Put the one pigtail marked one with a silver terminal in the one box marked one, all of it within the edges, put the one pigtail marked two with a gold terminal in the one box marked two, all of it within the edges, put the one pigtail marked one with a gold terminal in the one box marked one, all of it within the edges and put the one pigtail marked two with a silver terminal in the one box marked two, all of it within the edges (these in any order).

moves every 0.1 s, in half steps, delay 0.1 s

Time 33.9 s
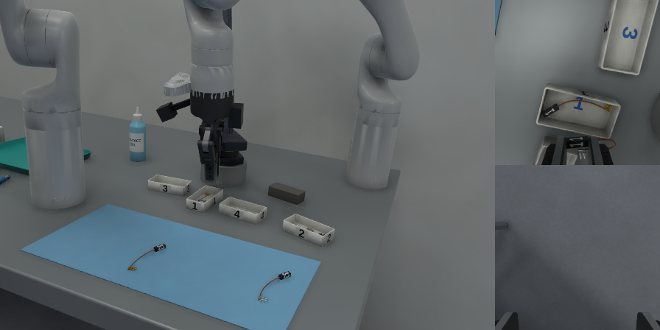C519 R393535318500600500405500470085e423425385 L487570441505599509517490598017e527428455

L486502506498524500500
L492502504500512500500
hold
hold
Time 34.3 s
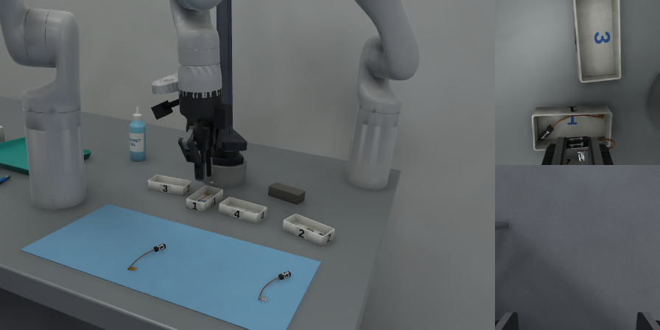C519 R393535318500600500405500470085e423425385 L484571443507599508538490592017e524430455

hold
L502512498502500502500
L502526496502500504500
L504530498502500504500
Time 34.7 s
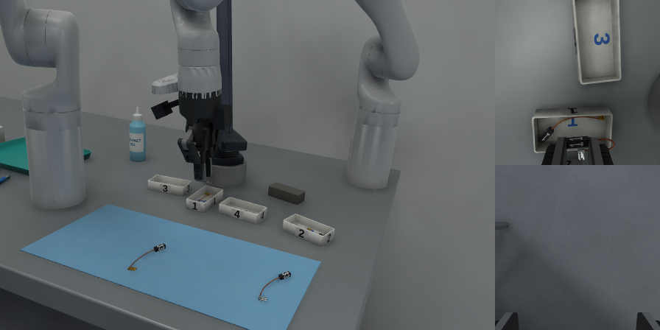C519 R393535318500600500405500470085e423425385 L484572443506599508539490592017e524430454

L500524500
L502522500
L502520498
L502516498
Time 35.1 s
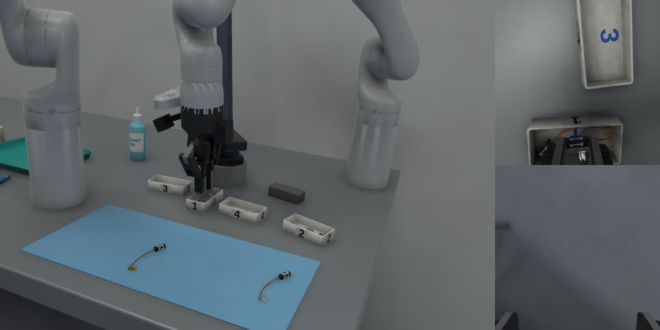C519 R393535318500600500405500470085e423425385 L485578443505599509539489592017e522433451

L502514500
L500510500
L500506500500500500510
L500502500500500500505
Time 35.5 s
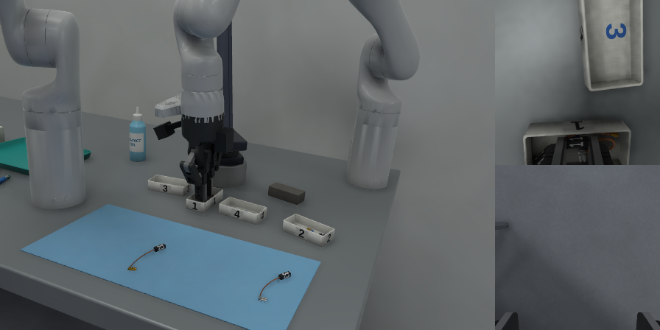C519 R393535318500600500405500470085e423425385 L485581443505599509539489592017e520435450

hold
hold
hold
hold
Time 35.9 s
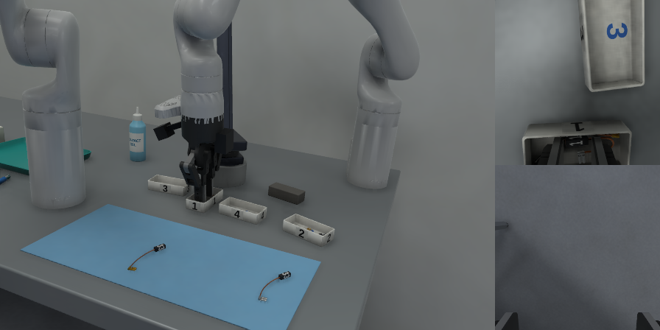C519 R393535318500600500405500470085e423425385 L485581443505599509539490592022e520435449

hold
hold
L500496500
L500476500
L498450500
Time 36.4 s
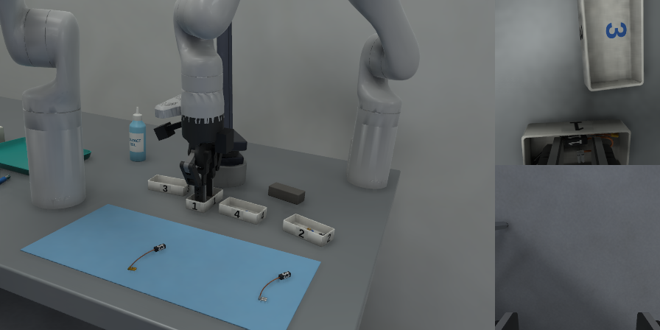C519 R393535318500600500405500470085e423425385 L485581443505599510539489592022e520435449

L498420498
L502402496498500500540
L500404486496500502540e553458541
L501424480494500502540
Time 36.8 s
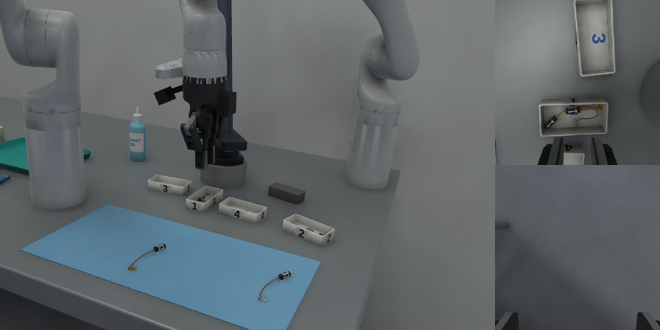C519 R393535318500600500405500470085e423425385 L485565442504600508539491592022e530426455

L499456474492500504540
L499484472490500504540
L503500476492500502525
L500500484494500502500
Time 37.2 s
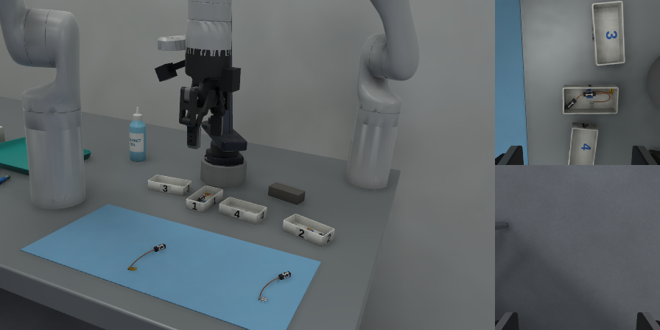C519 R393535318500600500405500470085e423425385 L485554436500600502539498592084e537422460

hold
hold
L500500500
hold
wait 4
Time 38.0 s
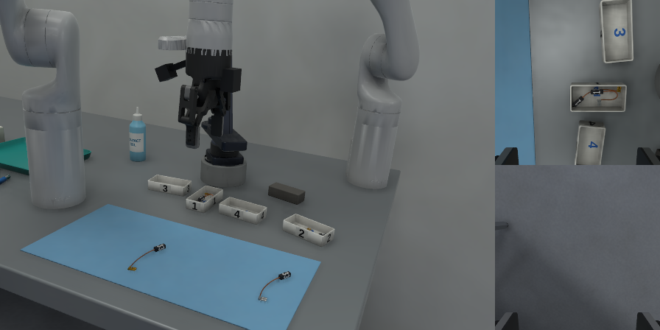C519 R393535318500600500405500470085e423425385 L485554435500600500539500592085e537421461

hold
hold
hold
hold
hold
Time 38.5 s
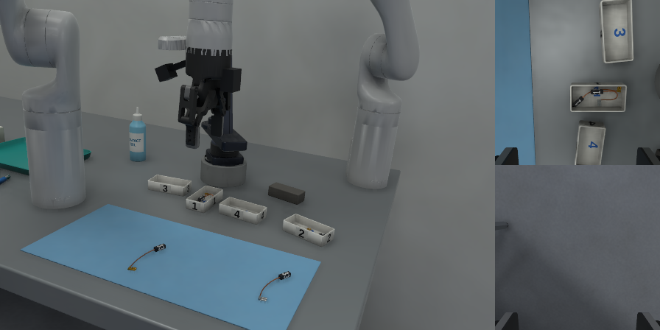C519 R393535318500600500405500470085e423425385 L485554435500600500539500592085e537421461

hold
hold
hold
hold
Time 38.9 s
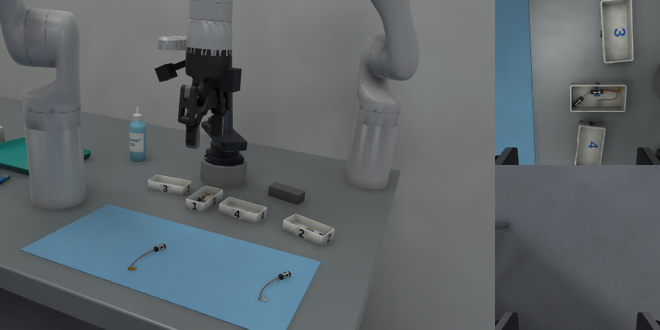C519 R393535318500600500405500470085e423425385 L485554435500600500539500592085e537421461

done
